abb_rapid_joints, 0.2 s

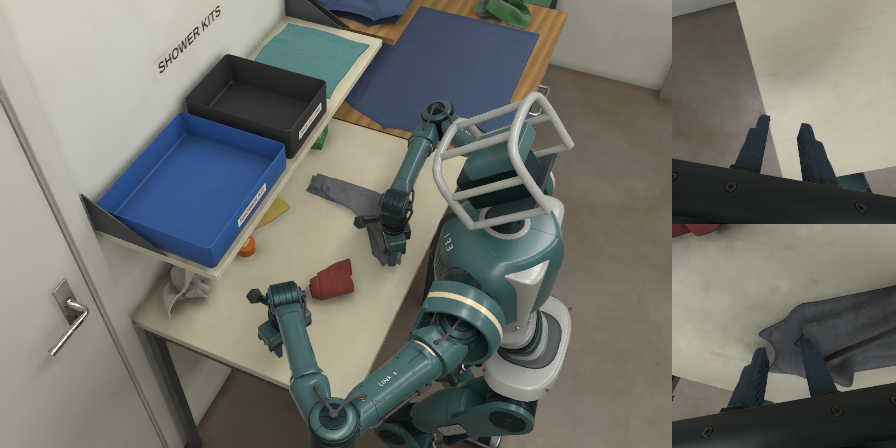R joints 76 40 -96 131 -108 87 58, 302 -117 798, 1 -2 -100, 56 -83 2, 34. L joints 100 70 -101 120 -90 83 -155, 398 289 890, 7 -3 -100, -42 -91 0, 30. Torso joints 320. Base. Camera -55 982 2255, 28 -59 -76, -91 -41 -1
T_ROB_R: MoveAbsJ [76.4,40.0,-96.2,131.2,-108.5,86.8,58.3], vmax, fine, tool0;
T_ROB_R: g_MoveTo 33.6;
T_ROB_L: MoveAbsJ [100.0,69.7,-100.9,120.2,-89.9,82.7,-154.8], vmax, fine, tool0;
T_ROB_L: g_MoveTo 30.3;
Set_torso [319.6];
Set_base [0.0,0.0,0.0];

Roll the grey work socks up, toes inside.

T_ROB_R: MoveAbsJ [76.1,40.0,-96.5,131.0,-108.9,86.6,58.2], vmax, fine, tool0;
Set_base [0.0,-0.1,0.0];
